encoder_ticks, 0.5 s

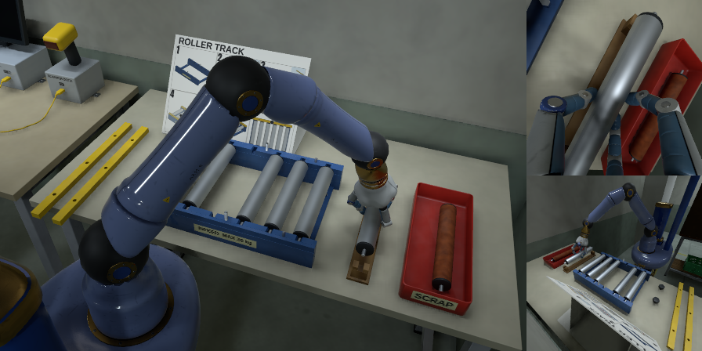R joints 45 36 -2 96 18 27 28, 488 -405 79, 35 -19 -92, 0 -98 21, 39, tips 0 -35 147, 20 14 145, -19 12 144. Torso joints 537. Base. Camera -332 -387 841, 72 24 -65, 33 -94 2
2556,2456,2022,3138,2249,2354,2362,39,0,-35,147,20,14,145,-19,12,144,537,0,0,2048

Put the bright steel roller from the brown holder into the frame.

2459,2309,2014,3261,2211,2397,2491,24,0,-14,141,20,0,142,-17,-1,141,537,0,0,2048
